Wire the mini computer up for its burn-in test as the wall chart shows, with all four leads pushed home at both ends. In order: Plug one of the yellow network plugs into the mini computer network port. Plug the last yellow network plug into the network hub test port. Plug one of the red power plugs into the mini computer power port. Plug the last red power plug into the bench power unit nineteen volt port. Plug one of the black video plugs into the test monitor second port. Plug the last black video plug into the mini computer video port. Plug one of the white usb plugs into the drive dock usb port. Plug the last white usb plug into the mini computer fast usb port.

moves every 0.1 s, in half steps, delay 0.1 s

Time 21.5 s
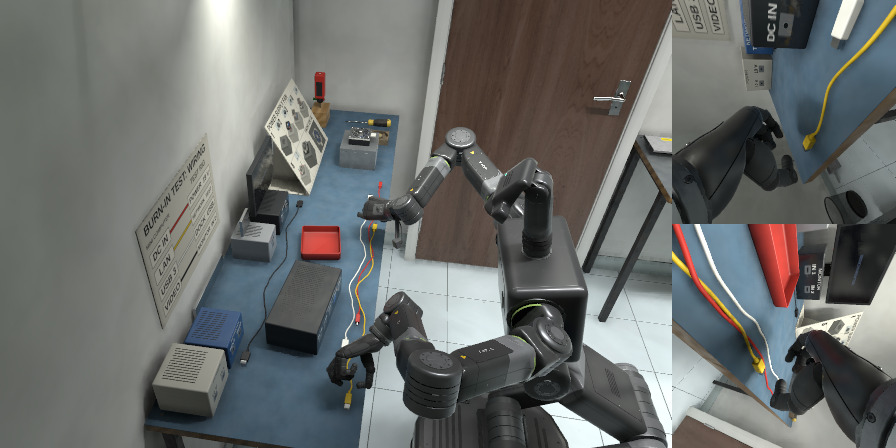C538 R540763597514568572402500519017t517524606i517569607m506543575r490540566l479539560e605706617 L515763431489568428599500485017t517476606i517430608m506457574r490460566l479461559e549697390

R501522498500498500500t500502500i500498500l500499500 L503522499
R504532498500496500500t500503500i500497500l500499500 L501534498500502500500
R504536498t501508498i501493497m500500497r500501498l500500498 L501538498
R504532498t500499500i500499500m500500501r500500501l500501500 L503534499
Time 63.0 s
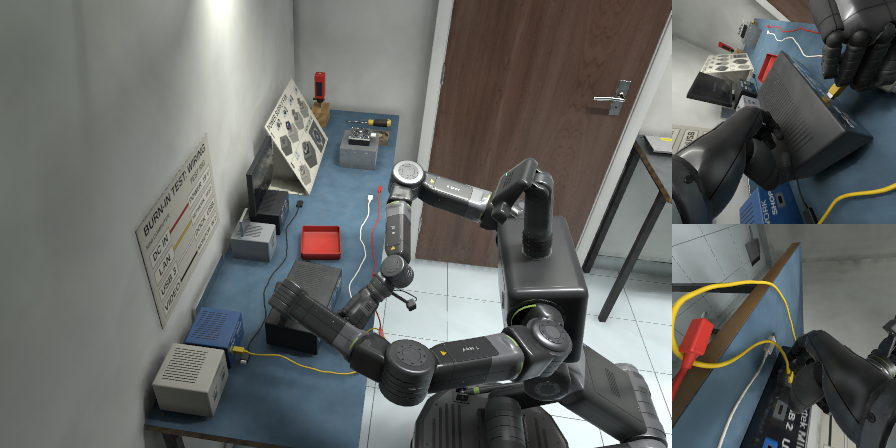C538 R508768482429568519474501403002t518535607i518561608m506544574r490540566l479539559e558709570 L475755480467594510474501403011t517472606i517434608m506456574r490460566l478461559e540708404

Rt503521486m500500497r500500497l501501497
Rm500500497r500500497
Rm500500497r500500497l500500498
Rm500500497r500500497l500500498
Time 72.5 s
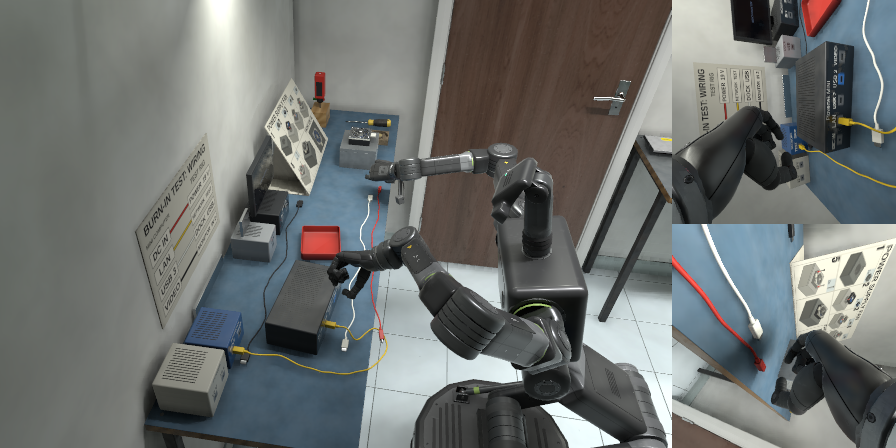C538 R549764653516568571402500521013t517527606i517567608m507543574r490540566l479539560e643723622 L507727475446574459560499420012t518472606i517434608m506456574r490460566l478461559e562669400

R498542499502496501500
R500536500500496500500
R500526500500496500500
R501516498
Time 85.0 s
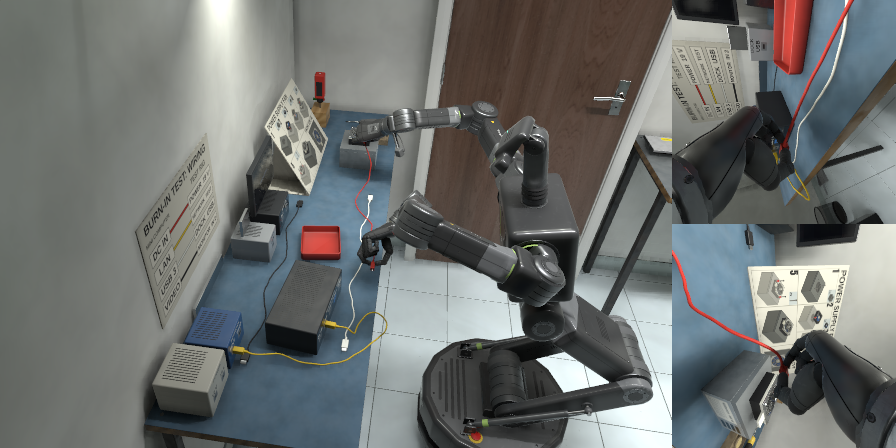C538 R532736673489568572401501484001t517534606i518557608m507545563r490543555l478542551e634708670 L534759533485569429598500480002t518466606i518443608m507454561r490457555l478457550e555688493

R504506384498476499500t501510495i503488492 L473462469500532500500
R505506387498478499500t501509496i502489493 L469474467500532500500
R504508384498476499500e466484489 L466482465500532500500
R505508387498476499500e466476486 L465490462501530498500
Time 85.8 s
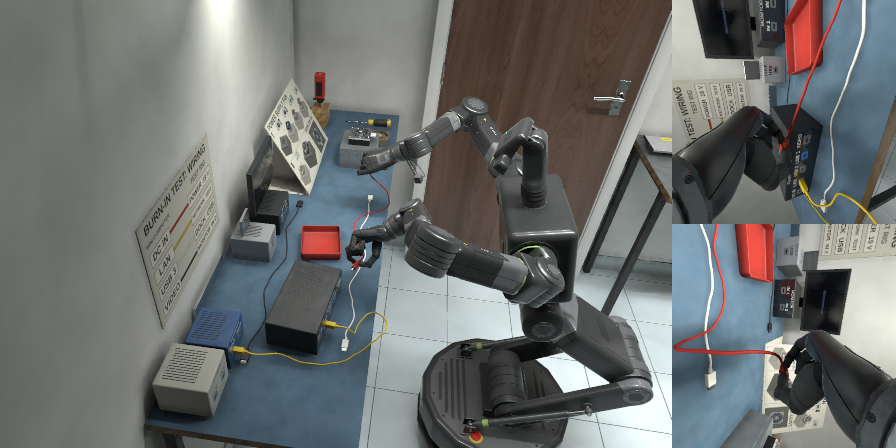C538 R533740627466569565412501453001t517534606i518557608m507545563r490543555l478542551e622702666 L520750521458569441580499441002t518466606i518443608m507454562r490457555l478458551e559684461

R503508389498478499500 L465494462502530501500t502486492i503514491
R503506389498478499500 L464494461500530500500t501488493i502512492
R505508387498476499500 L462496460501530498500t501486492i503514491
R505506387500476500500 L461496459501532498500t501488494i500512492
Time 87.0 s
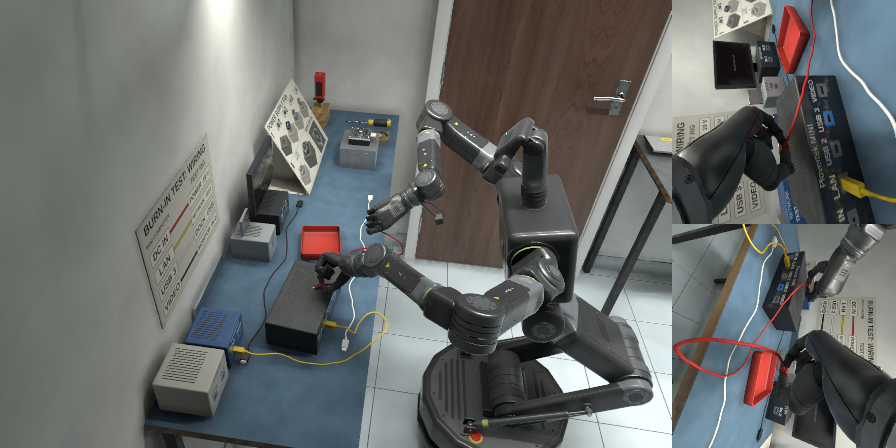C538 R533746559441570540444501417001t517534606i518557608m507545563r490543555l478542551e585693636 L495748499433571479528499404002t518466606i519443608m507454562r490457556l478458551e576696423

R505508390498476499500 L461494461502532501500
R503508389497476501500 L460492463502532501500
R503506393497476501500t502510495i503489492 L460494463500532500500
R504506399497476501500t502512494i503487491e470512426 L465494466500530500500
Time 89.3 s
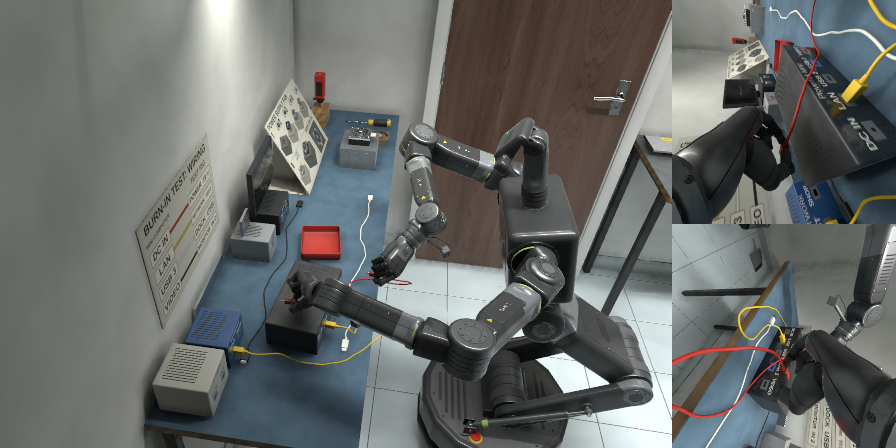C538 R533750513432571518475500403002t518534607i519557608m507546562r490543555l478542551e570696604 L478747485431571511484500401002t518466607i519443608m507454563r490457555l477458551e573710420

B510536500
B513546500
B515552499
R503498499 B516555499
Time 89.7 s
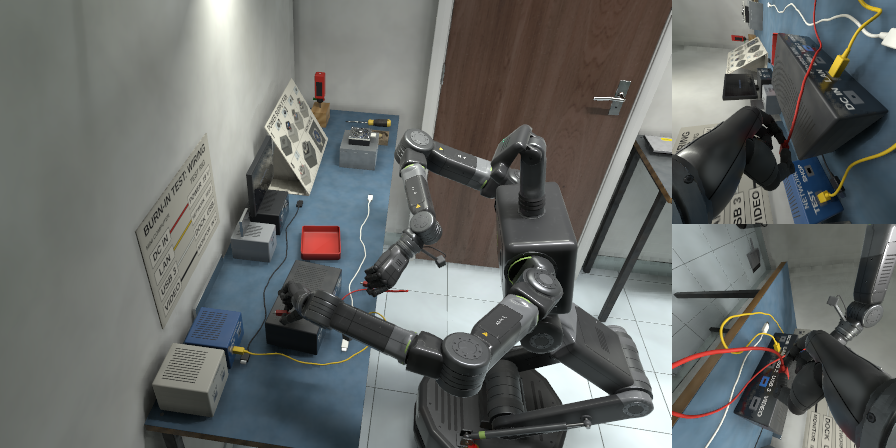C538 R527750500432571518475500403002t518534607i519557608m507546562r490543555l478542551e563696591 L472747472431571511484500401002t518466606i519443608m507454563r490457555l477458551e567711407

B516555500
B515551500
B513544500
B510533500
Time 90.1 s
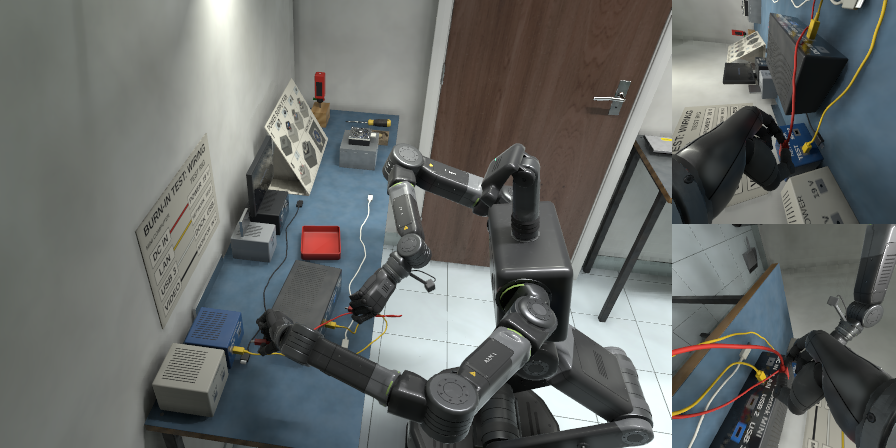C538 R517750477432571518475501403002t518534607i519557608m507546562r490543555l478542551e553696569 L461747449431571512484500401002t518466606i519443608m507454563r490457555l477458551e557710385

B506522500
B503509500
hold
hold
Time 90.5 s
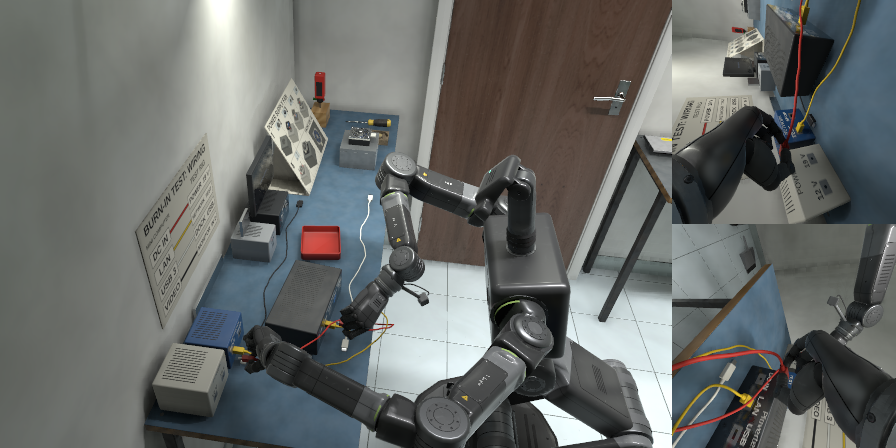C538 R512750468432571519475501403002t518534607i519557607m507546562r490543555l478542551e549696560 L457747440431571512483500401002t518466607i519443608m507454563r490457555l477458551e552710376

hold
hold
hold
Lt500489495i502511494r500500501
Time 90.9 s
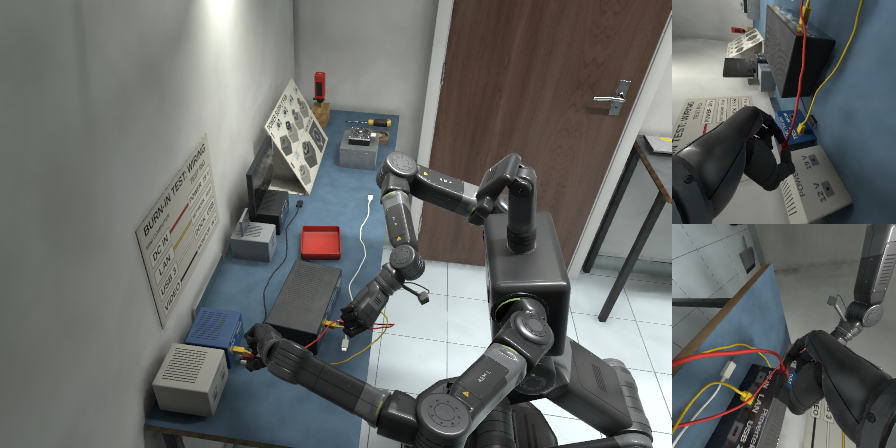C538 R512750469432571518475500403002t518534607i519557607m507546562r490543555l478542551e549696560 L457747441431571512484500401002t518466606i519443608m507454563r490457555l477458551e552710376

Ri502491494m500500501
hold
hold
hold
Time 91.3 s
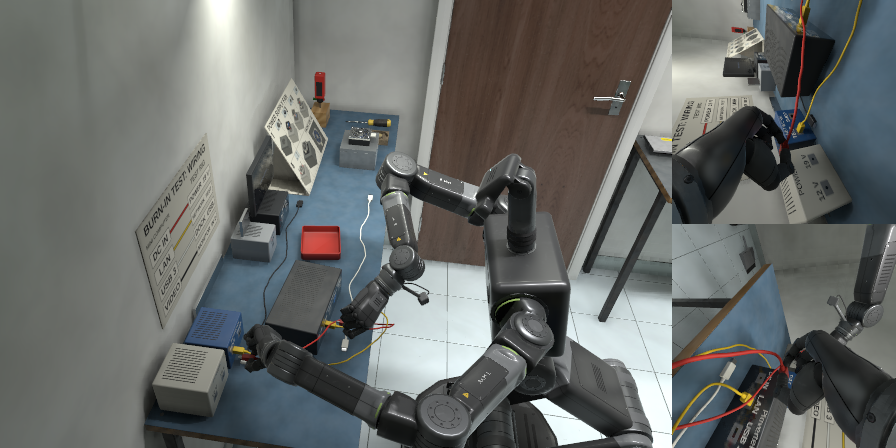C538 R512750468432571518475501403002t518534606i519557607m507546563r490543555l478542551e549696560 L457747440431571512484500401002t518466607i518443609m507454563r490457556l478458551e552710376

L511498491500494500500
L522500479500488500500
L534502460499480502500
L545504448499474502500
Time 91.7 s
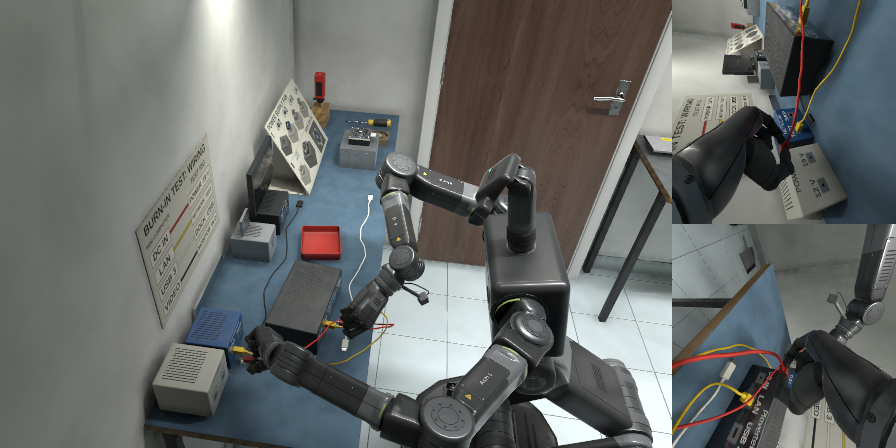C538 R512750468432571518475501403002t518534606i519557607m507546563r490543555l478542551e549696560 L459747438431571509487500401002t517466607i518443609m507454563r490457556l478458551e555710374

L551504440499470502500
L555506438499468502500t502487493i503513492
L556506436499468502500t502484492i503515490
L554506435500468500500t502482490i504517488
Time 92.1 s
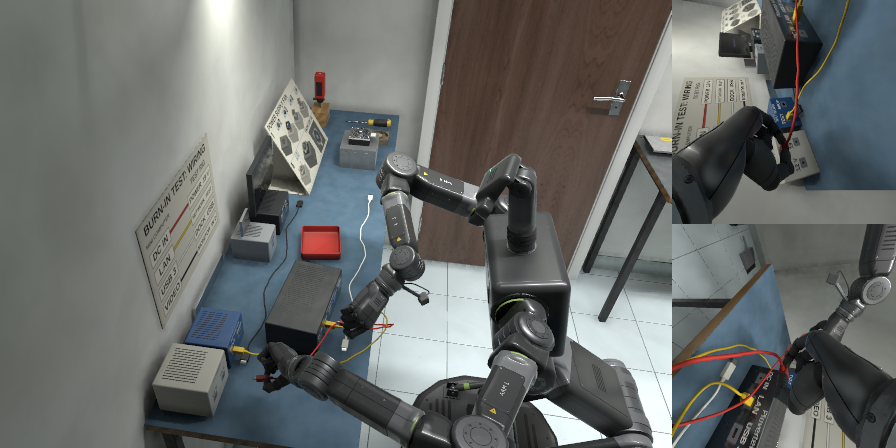C538 R512750468432571518475501403002t518534606i519557607m507546563r490543555l478542551e549696560 L468749426429570494507499400002t517466607i518443609m507454563r490457556l478458551e568711365

L551506433500466500500t502480488i504519486
L549506432499466502500t503479486i505521484
L547508431499466502500t503478486
L546506430499468502500
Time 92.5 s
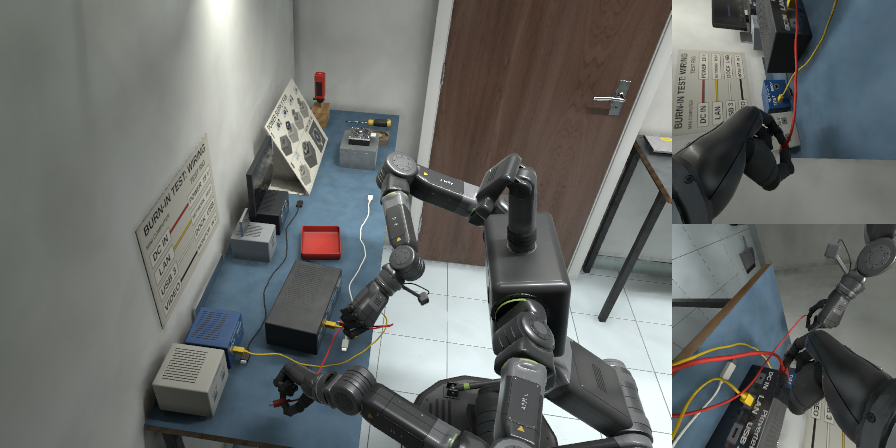C538 R512750468432571518475501403002t518534606i519557607m507546563r490543555l478542551e549696560 L478751412432570478530500405002t518466607i519443609m507454563r490457556l478458551e582716358

L542506427500468500500
L538504427499466502500
L538504427499466502500
L537506428497468501500e550534498
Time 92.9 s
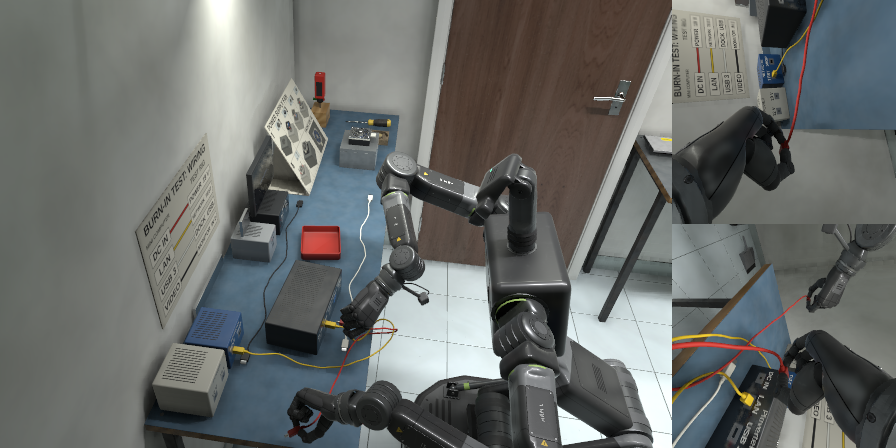C538 R512750468432571518475501403002t518534606i519557607m507546563r490543555l478542551e549696560 L486752398437569466548500412002t518466607i518443609m507454563r490457556l478458551e594722354

L535506432498470499500
L529504440500474500500t502481488i504518487
L524502454499478502500t501486492i503514491m500500499r500499499l500499499
L520500467499484502500t501489494i503511493
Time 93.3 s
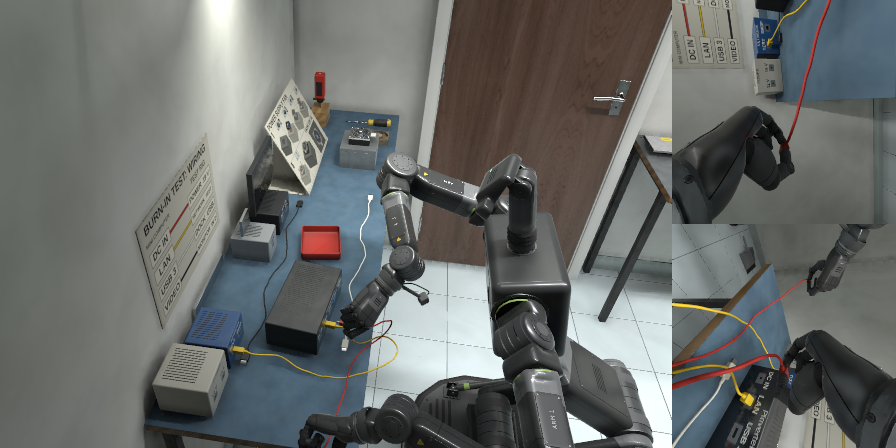C538 R512750468432571518475501403002t518534606i519557607m507546563r490543555l478542551e549696560 L493754382446569451567500426002t518466607i518443609m507454563r490457556l478458551e603728353

L511498483i502511493r500500499
Ll501500500
hold
L502498501
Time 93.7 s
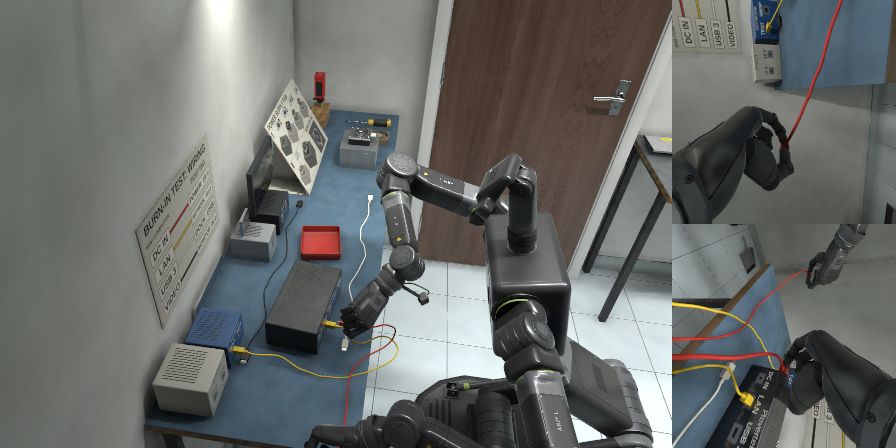C538 R512750468432571518475501403002t518534606i519557607m507546563r490543555l478542551e549696560 L496754377449568447572500431002t517466606i520443609m507454562r490456555l477457550e606730353

hold
hold
L501496506
L493498517500506500500
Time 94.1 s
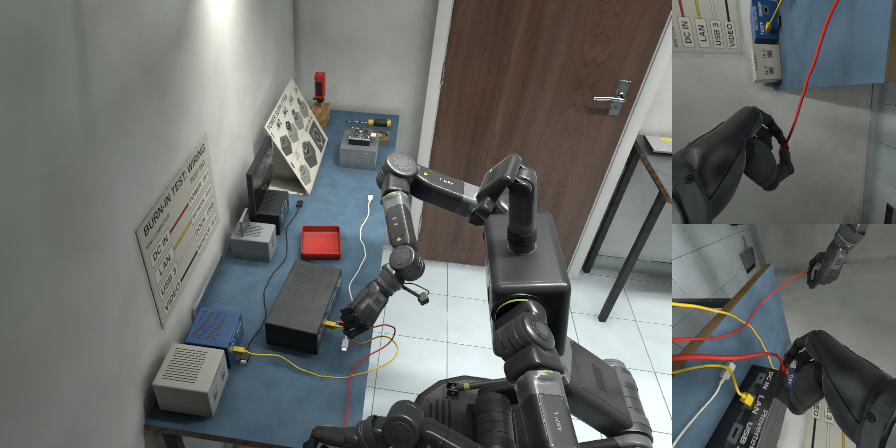C538 R512750468432571518475501403002t518534606i519557607m507546563r490543555l478542551e549696560 L496754377449568447572500431002t517466607i518443609m507454562r490457555l478458550e606730353

L485500533500516500500
L473502550498526499500
L465502566499534497500
L459502574501538498500
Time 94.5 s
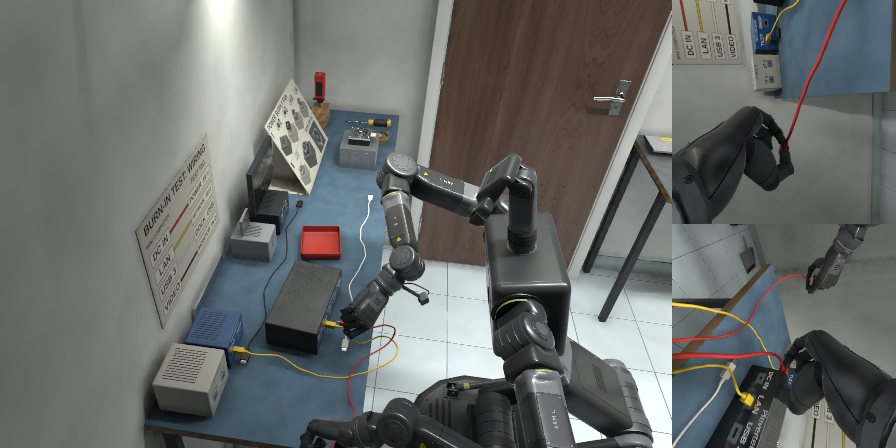C538 R512750468432571518475501403002t518534606i519557607m507546563r490543555l478542551e549696560 L492755383445568452565500424002t517466607i519443609m507454562r490457555l478458550e603728353

L458504576503540499500
Rt501510494i501491495 L458504573500540500500t502488494i502512493m500501501r500500501
L456502574500540500500t503485492i503514491
L456502574501540498500t503486493
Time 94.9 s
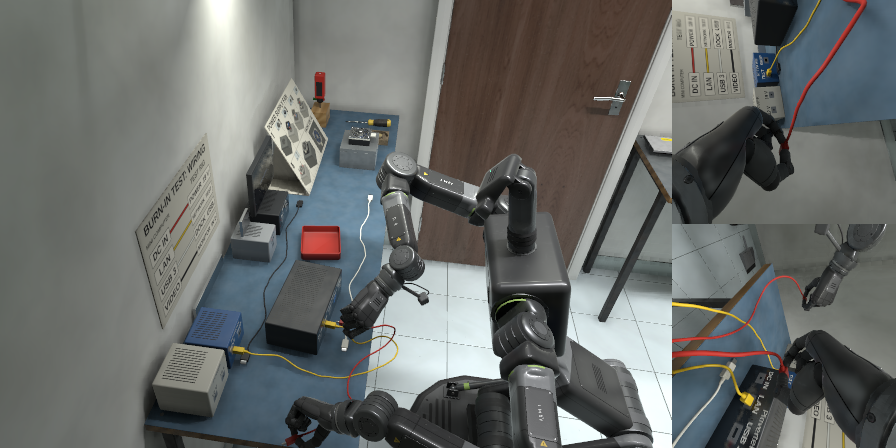C538 R512750468432571518475501403002t518534606i519557608m507546563r490543555l478542551e549696560 L483756398435569469543499410002t517466606i520444609m507455562r490457555l478458550e592721355

L458504576501540498500t502489495i499511493e429466522
L458504573500538500500t503488494i502512492e428466528
L456502574500538500500t502489494i502511493e426472534
L455506576501540498500e419486541
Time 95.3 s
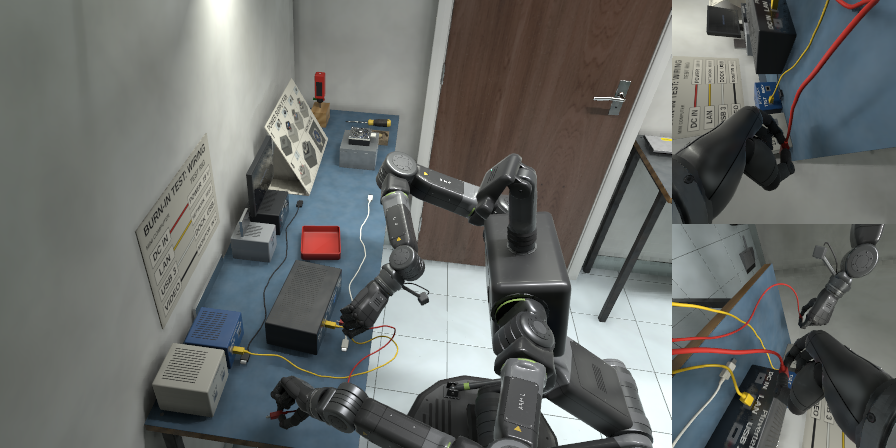C538 R512750468432571518475501403002t518534606i519557608m507546563r490543555l478542551e549696560 L475758411430570485520499402002t518466607i519444609m507455563r490457556l478458550e578715359

L453506577501538498500
L445514576500534500500t501487493
L440520573502526501500t501488494
L440528563502516501500
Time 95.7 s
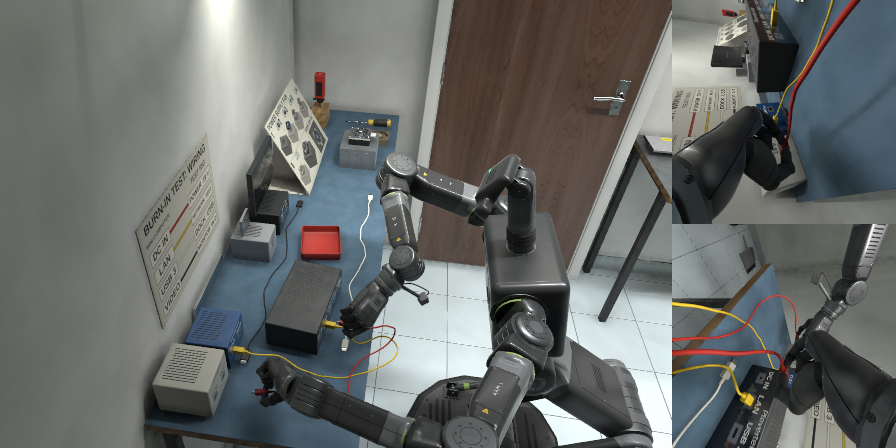C538 R512750468432571518475501403002t518534606i519557608m507546563r490543555l478542551e549696560 L464760428430571505492499400002t518466607i518444609m507455563r490457556l478458550e561713368

L442530550
L446522533t501487493i502512492e448514552
L455512520t501485492i503514491
L470502509t502483490i502516489
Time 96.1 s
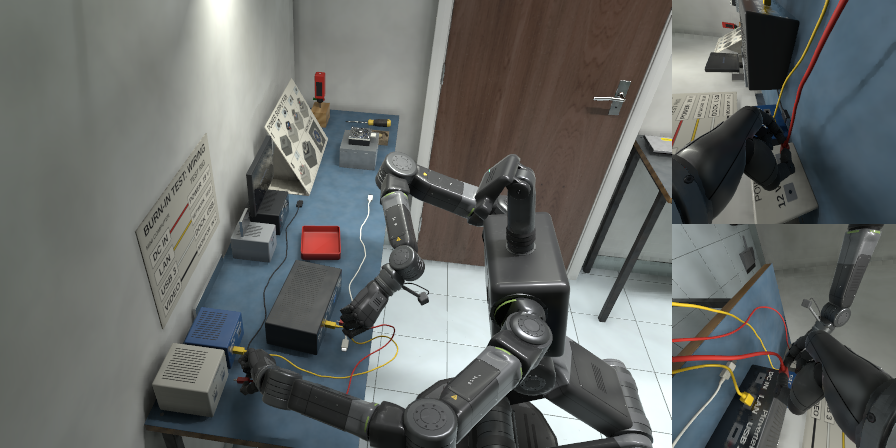C538 R512750468432571518475501403002t518534606i519557608m507546563r490543555l478542551e549696560 L451766439431571511484500401001t518466607i520444609m507455563r490457556l478458550e548717379

L485500504t502484491i500515489
L493496503t503489494i502511493m500499499r500500499
Li502511493m500499500
hold
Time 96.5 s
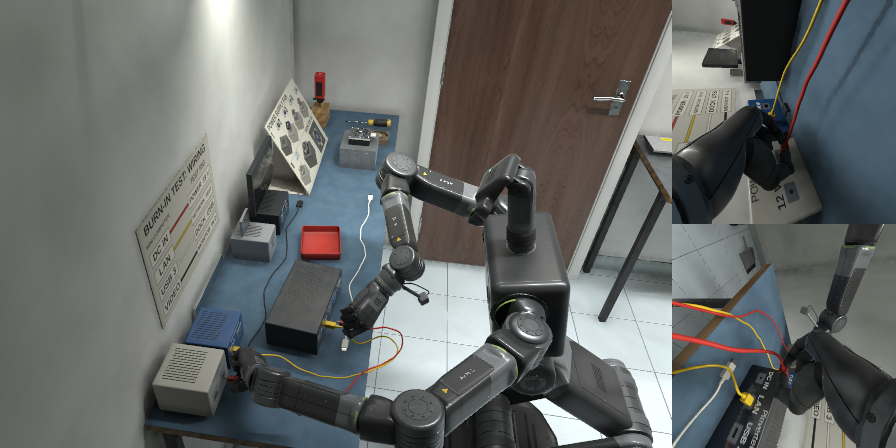C538 R512750468432571518475501403002t518534606i519557608m507546563r490543555l478542551e549696560 L446767440430571511485500401001t518466607i521444609m507455562r490457556l478458550e545718383

Li498511493
hold
hold
hold
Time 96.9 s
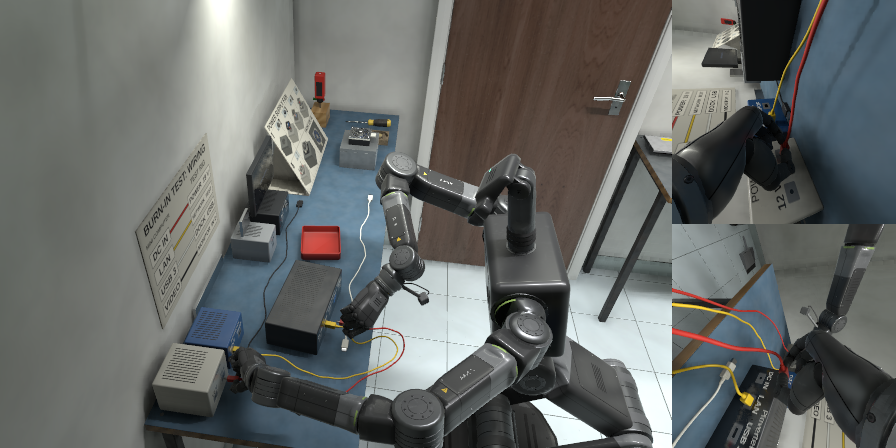C538 R512750468432571518475501403002t518534606i519557608m507546563r490543555l478542551e549696560 L446767440430571511485500401002t518466607i518444608m507454562r490457555l478458550e545718383

L503494499500502500500
hold
L501494503
L501496506
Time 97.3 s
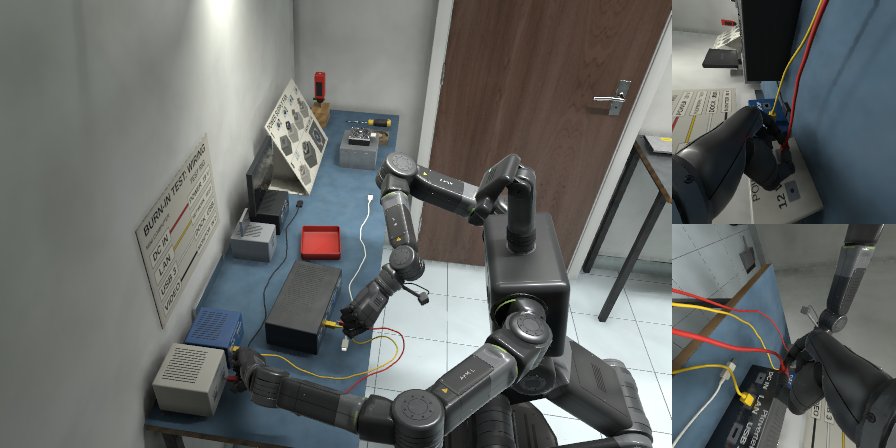C538 R512750468432571518475501403002t518534606i519557608m507546563r490543555l478542551e549696560 L446766440430571511484500401002t518466607i519444608m507454562r490457555l478458550e545718383

L502496508
L502496508
L502496508
L501498506
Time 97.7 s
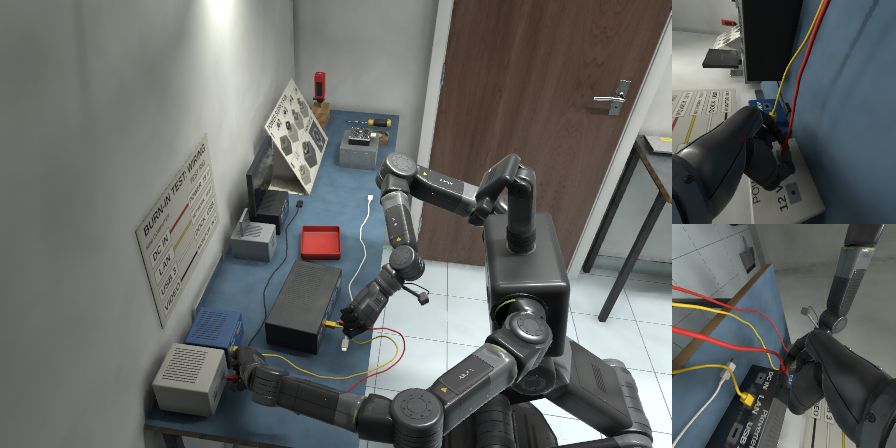C538 R512750468432571518475501403002t518534606i519557608m507546563r490543555l478542551e549696560 L446766441430571511484500401002t518466607i519444608m507454562r490457555l478458550e544718384

hold
L500500500
L501498496
L499498494
